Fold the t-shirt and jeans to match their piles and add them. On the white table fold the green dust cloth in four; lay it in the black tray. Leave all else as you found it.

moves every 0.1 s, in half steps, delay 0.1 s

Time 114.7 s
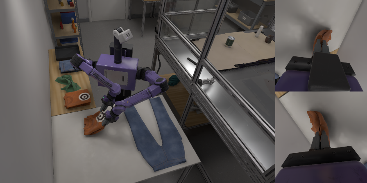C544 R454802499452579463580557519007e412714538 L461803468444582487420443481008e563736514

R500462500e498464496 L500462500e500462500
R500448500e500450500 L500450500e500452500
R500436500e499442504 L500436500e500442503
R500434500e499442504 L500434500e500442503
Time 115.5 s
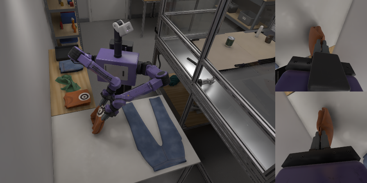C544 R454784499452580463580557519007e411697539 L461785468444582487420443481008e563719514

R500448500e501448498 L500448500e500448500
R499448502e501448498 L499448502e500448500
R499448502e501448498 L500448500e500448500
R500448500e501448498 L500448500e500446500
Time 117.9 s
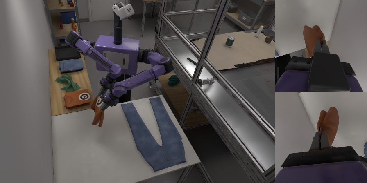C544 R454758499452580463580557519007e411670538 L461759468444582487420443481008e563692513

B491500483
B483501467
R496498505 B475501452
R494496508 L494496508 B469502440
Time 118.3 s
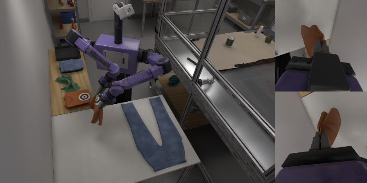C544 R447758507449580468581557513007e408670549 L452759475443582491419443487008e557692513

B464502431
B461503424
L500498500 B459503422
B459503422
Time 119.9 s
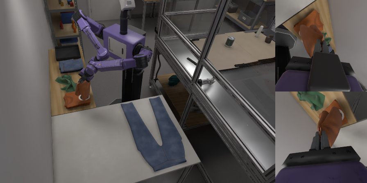C544 R420758564440580493578557476007e404670619 L411759534445582517422443524008e522692520

hold
hold
hold
hold
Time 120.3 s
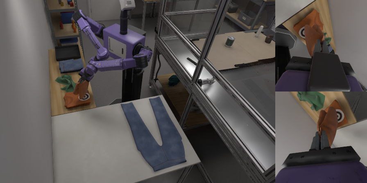C544 R420758564440580493578557476007e404670619 L411759534445582517422443524008e522692520

hold
hold
hold
hold
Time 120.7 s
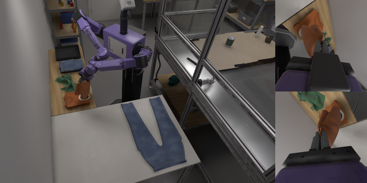C544 R420758564440580493578557476007e404670619 L411759534445582517422443524008e522692520

hold
hold
hold
hold
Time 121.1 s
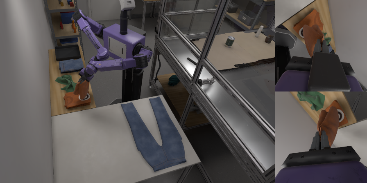C544 R420758564440580493578557476007e404670619 L411759534445582517422443524008e522692520

hold
hold
hold
hold
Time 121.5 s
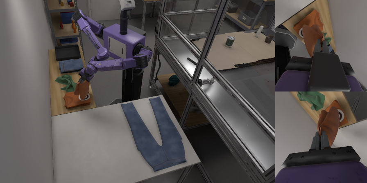C544 R420758564440580493578557476007e404670619 L411759534445582517422443524008e522692520

hold
hold
hold
hold
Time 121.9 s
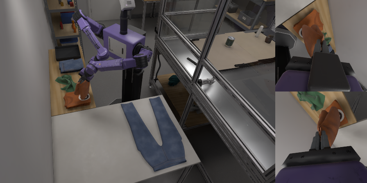C544 R420758564440580493578557476007e404670619 L411759534445582517422443524008e522692520

hold
hold
hold
hold
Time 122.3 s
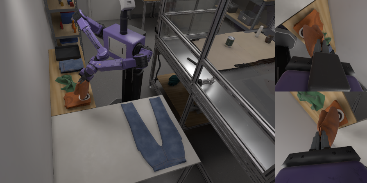C544 R420758564440580493578557476007e404670619 L411759534445582517422443524008e522692520

hold
hold
hold
hold
hold
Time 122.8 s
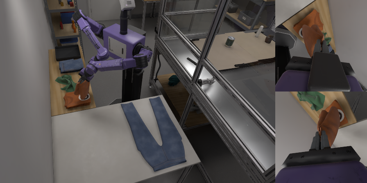C544 R420758564440580493578557476007e404670619 L411759534445582517422443524008e522692520

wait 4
R497500500
R488502499500496500500 L492502497500496500500
R474502498500492500500 L484502495500492500500
R462504497500486500500 L473504493500486500500
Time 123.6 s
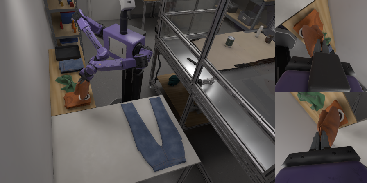C544 R419758564440580493579557477007e403670620 L410759534445582517422443523008e521691521

R452504498500484500500 L469504492500484500500
R446506496500482500500 L466506493500482500500
R445506495500482500500 L465506490500480500500
R440508494500480500500 L463506490500480500500
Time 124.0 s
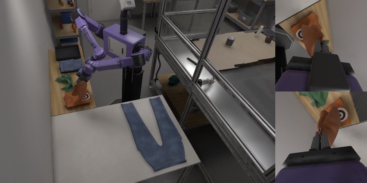C544 R411759564441580487581557484007e397670625 L405760532444582512420443516008e515689523

R439508493500478500500 L462506487499478502500
R434508492500478500500 L458508490499478502500
R431506492499478502500 L458508490499476502500
R430506491499476502500 L455508490500476500500e451494526
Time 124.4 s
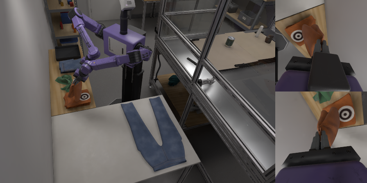C544 R401760562443580480582557495007e391671631 L398761530443582504418442506008e508686527

R430508491499476502500 L458508490500476500500
R431508490500476500500 L457506491500476500500
R431508490500476500500 L457508491500476500500
R432506488500476500500 L457506491500476500500
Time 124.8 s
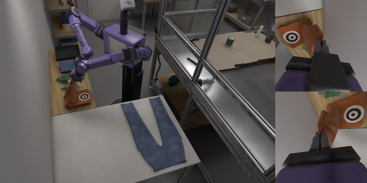C544 R389762560446580472582557506007e384673639 L391763529443582496418443494008e499686532

R434506489500478500500 L459506492499478502500
R437506489500480500500 L461506492499478502500
R441506489500480500500e479514532 L463506493499480502500
R445506490499480502500e490504525 L466506493500480500500
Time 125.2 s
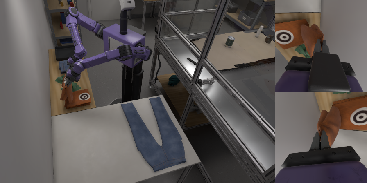C544 R379763558450580466581557515007e380676644 L385764528444582490420443485007e493686537

R450506491499482502500e499494519 L466506495500482500500
R454506492500484500500e506488512 L471506496498484499500
R461504492500486500500e508486506 L475504497500486500500
R473500493e508490503 L482502497
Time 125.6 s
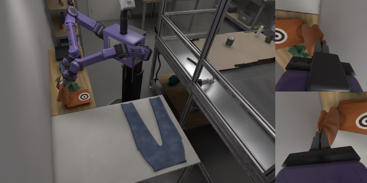C544 R369764557454580460578557525007e380675648 L378765526446582483422443475007e485688542

Re504494501
R496500499500498500500
hold
hold
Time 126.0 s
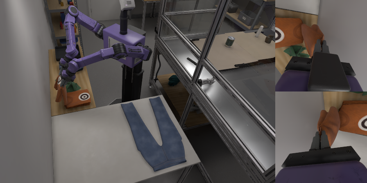C544 R366765556456580459577557527007e380675648 L377765526446582482423443473007e484689543

hold
hold
hold
hold
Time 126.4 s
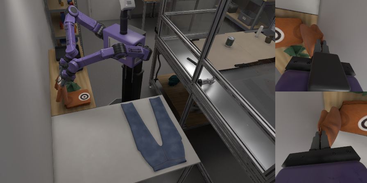C544 R366765556456580459577557527007e380675648 L377765526446582482423443473007e484689543

hold
hold
hold
hold
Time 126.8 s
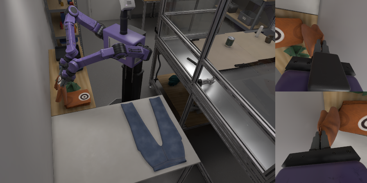C544 R366765556456580459577557527007e380675648 L377765526446582482423443473007e484689543

hold
hold
hold
hold
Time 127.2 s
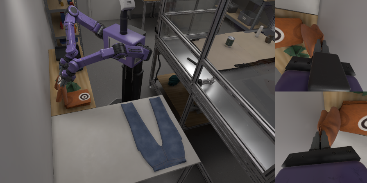C544 R366765556456580459577557527007e380675648 L377765526446582482423443473007e484689543

hold
hold
hold
hold
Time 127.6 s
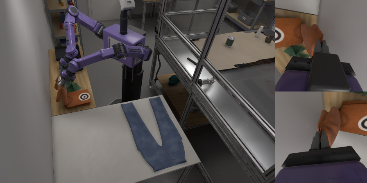C544 R366765556456580459577557527007e380675648 L377765526446582482423443473007e484689543

hold
Le504510488
L502500501e512526469
Le518544454
Le518558448
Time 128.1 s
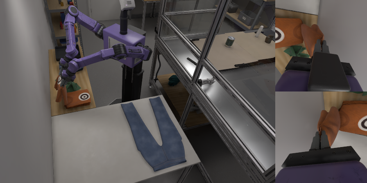C544 R366765556456580459577557527007e380675648 L377765526446582482422443473007e486692539

Le519568450
L500498500e518574454
Le514582461
R502498501 Le511586468
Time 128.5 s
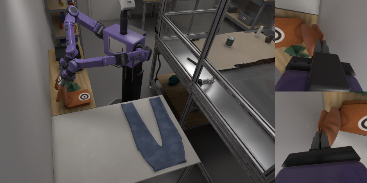C544 R366765556456580459577557527007e380675648 L377765526446582482422443473007e489704531

Le510592475
Le505592484
Le505594494
R500500500 L498500499e499596504
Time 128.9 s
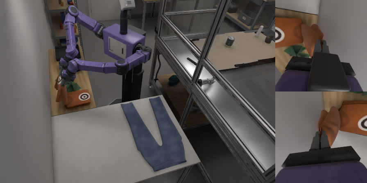C544 R366764556456580459577557527007e380674648 L377765526446582482422443473007e490719528

Le495596514
Le491592523
Le487590532
R502504501 L502502501e488578533
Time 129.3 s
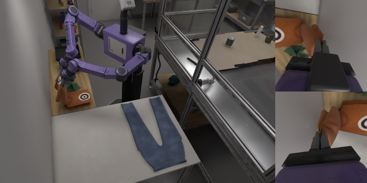C544 R366764556456580459577557527007e380674648 L377765526446582482422443473007e489731530

R504514501e509494487 L504514501
R508526503e518488476 L509526501
R512534504e525484466 L512534504
R516536505e522486466 L516536505
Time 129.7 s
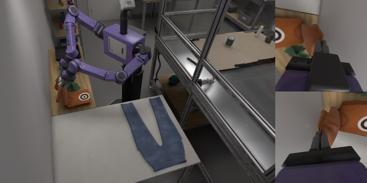C544 R367766556456580459577557527007e381674646 L377767526446582482422443473007e489742534

R523536506e514494471 L520536507
R526534509 L524534508
R531530512 L531532512
R537526514 L537528514
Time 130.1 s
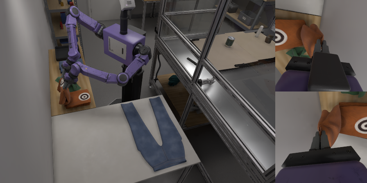C544 R371773557456580459577557527007e384673640 L381774528446582482423443473007e493747532

R544524514 L544524517
R550522516 L550522516
R552524518 L553524516
R553526519 L552526518e545526488
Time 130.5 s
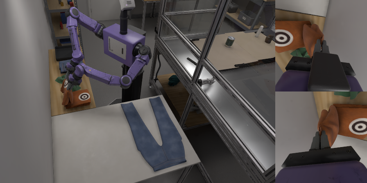C544 R377777560456579459577557527007e385673638 L387778530446582481423442473007e499749530

R553530519 L550530519e545530493
R552532518 L550532519e544538500
R550534516 L550534516e546536501
R550536516 L550536516
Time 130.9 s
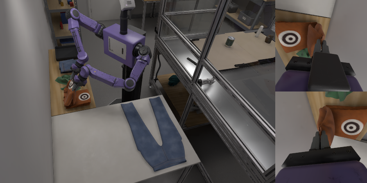C544 R386782563456579459577557527007e386675633 L397783533446582481423443473007e509756529

R548536515 L547538514
R544540514 L543542516
R539544514 L539544514
R537546514 L537546514
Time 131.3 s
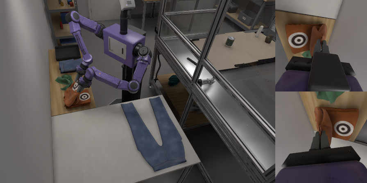C544 R394789566456580459577557527007e388678626 L405790536446582481423443473007e516760528

R535548513 L535548513e535522506
R533546512 L532546511e533522509
R530546509 L530546509e531522508
R527544510 L527544510e527516507
